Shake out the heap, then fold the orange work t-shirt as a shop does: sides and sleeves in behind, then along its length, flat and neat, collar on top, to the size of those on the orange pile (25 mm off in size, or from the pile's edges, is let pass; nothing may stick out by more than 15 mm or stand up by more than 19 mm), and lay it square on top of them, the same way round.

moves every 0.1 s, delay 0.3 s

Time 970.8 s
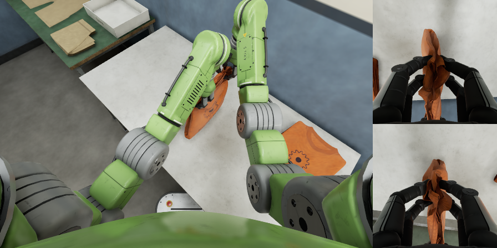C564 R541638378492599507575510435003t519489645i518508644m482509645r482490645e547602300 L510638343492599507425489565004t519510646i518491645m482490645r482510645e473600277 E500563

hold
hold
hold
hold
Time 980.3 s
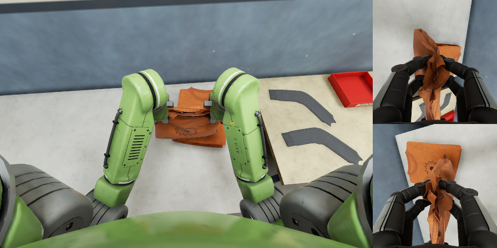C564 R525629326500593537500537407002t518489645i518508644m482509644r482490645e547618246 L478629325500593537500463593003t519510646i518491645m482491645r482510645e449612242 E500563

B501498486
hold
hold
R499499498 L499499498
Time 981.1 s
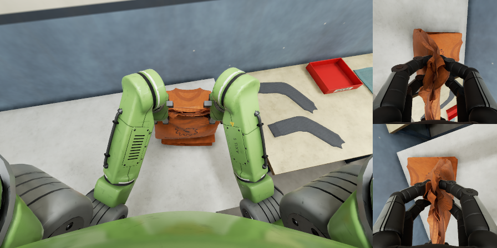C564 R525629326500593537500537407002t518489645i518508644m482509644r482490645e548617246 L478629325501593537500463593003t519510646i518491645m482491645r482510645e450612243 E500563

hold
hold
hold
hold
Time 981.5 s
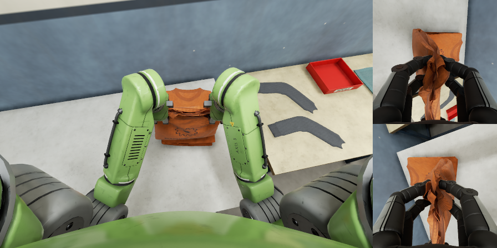C564 R525629326500593537500537407002t518489645i518508644m482509644r482490645e548617246 L478629325501593537500463593003t519510646i518491645m482491645r482510645e450612243 E500563

hold
hold
hold
hold
hold
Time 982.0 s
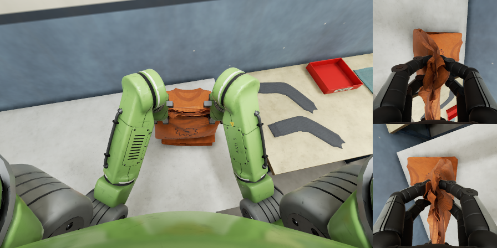C564 R525629326500593537500537407002t518489645i518508644m482509644r482490645e548618246 L478629325501593537500463593003t519510646i518491645m482491645r482510645e450612243 E500563

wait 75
R501501495500501500500 L502501497500501500500
R503502492500502500500 L503502496500502500500
R504502490500503500500 L504502495500503501500e499506499
R504502490501503500500 L504502494500503501500
R504502490500503500500 L504501494500503500500
R504502490500503500500 L504501495500503500500
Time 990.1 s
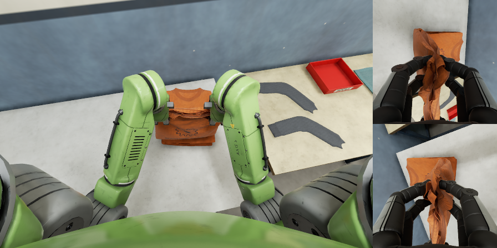C564 R525629324501593537499537407002t518489645i518508644m482509644r482490645e548618244 L479630325501593537501463593003t519510646i518491645m482491645r482510645e450612242 E500563

R503502491500503500500 L503502496500503500500
R503502493 L502503496500503500500
R502502495500501500500 L502502496
R502502496
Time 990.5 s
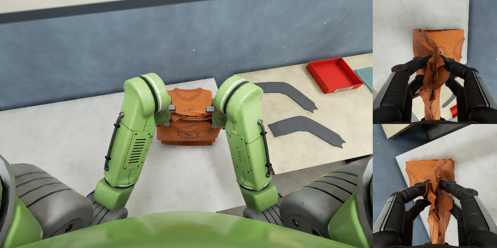C564 R527630320502593537495537407002t518489645i518508644m482509644r482490645e550618241 L480630323502593537505463593003t519510646i518491645m482491645r482510645e449613242 E500563

R501502497 L501501498
R500502498 L500502499
R499504499 L500504499
R500505499 L500505499
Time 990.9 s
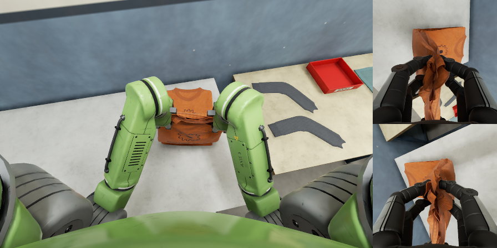C564 R528631318503593537493537408002t518489645i518508644m482509644r482490645e551619239 L481631322503593537507463593003t519510646i518491645m482491645r482510645e449613241 E500563

R500506499 L500506499
R500506500 L500506500
R500506502 L500507501
R500506503 L500506503
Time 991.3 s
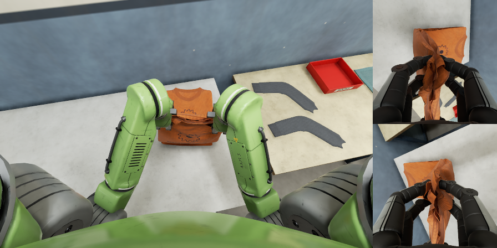C564 R528632318503593537493537407002t518489645i518508644m482509644r482490645e551620238 L481632322503593537507463593003t519510646i518491645m482491645r482510645e448614241 E500563

R500506506499500500500e499502501 L499505507499500500500e504507508
R500505510498500500500e495498509 L499505510498500501500
R500504514497500500500e493497514 L499504513497500501500
R500504516497500500500e493498517 L500504515497500500500
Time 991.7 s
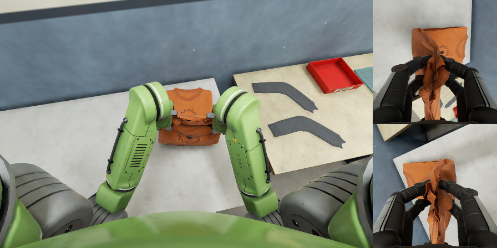C564 R528635319503593537493537407002t518489645i518508644m482509644r482490645e551622239 L481635323503593537507463593003t519510646i518491645m482491645r482510645e448616241 E500563

R499505517497500501500 L499504516497500500500
R499505517497500501500 L499505516497500500500
R499505518497500500500 L499505517497500500500
R499506518497499500500 L499507518497499500500
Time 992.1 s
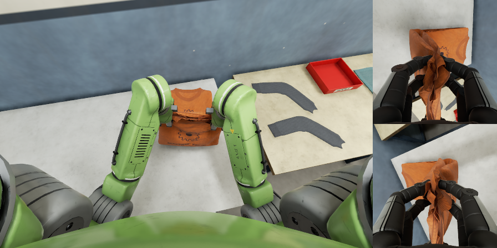C564 R528638324503594534493534406002t518489645i518508644m482509644r482490645e549622244 L481638328503594533507467594003t519510646i518491645m482491645r482510645e451617246 E500563

R499507519497499500500r500521489 L499507518497499501500
R500508520497500500500 L499508519497500501500
R499508521497500500500 L499508519497500500500
R499508520497499501500m500480490 L499508519497499500500
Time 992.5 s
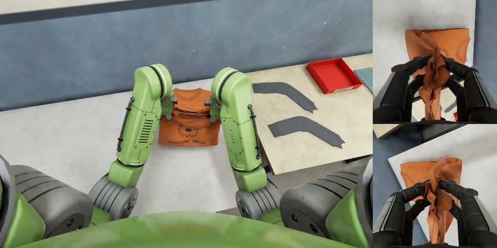C564 R527641332502596529494529404002t518489645i518508644m482509644r482490645e546621252 L481641335502596528506472596003t519510646i518491645m482491645r482510645e454616254 E500563

R499508520497499501500 L499508519497499500500
R499507519497500500500 L499507518497500500500
R499504511 L499504511
R500501503500500500500 L499501503
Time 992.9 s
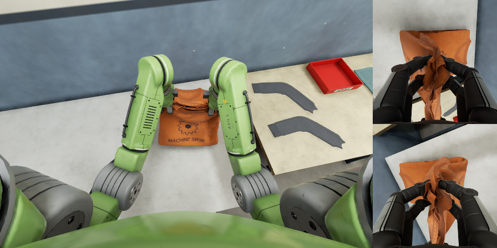C564 R527645341502597523495523403002t518489645i518508644m482509645r482490645e544621261 L480645343501597523505477597003t519510646i518491645m482490645r482510645e457615262 E500563

R500499498
hold
hold
hold
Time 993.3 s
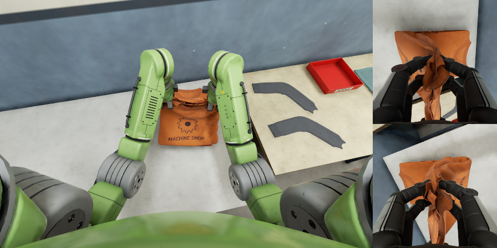C564 R527647346502598520495520402002t518490645i518508644m482509645r482490645e543620265 L480647348501598520505480598003t519510646i518491645m482490645r482510645e458615267 E500563

hold
hold
hold
hold
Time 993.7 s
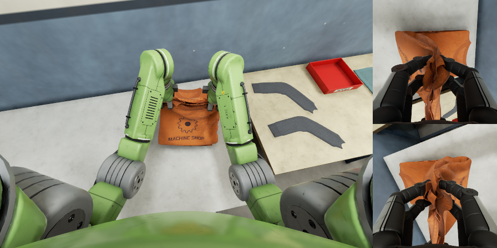C564 R527647346501598521495521402002t518490645i518508644m482509645r482490645e543620266 L480647349501598521505479598003t519510646i518491645m482490645r482510645e458615268 E500563

hold
hold
hold
R500500505499500500500 L500499505499500500500
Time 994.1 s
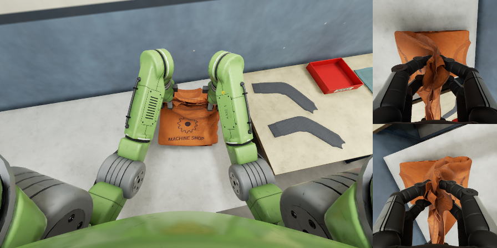C564 R527647346501598521495521402002t518490645i518508644m482509645r482490645e543620266 L480647348501598521505479598003t519510646i518491645m482490645r482510645e458615267 E500563

R500500511 L499500510
R499500514498499500500 L499500513498499500500
R499500514 L499500513
R499499513499500500500 L499499513499499500500
